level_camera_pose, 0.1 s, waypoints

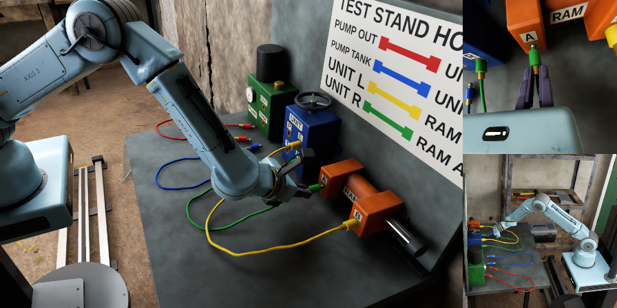R 149 490 502, 78 54 30, 36 0 -93, 9. Base. Camera 551, -1 60 80, 100 2 0
R537623376578554530536500407009 B500500500

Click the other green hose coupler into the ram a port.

R542623377578554530535500406000
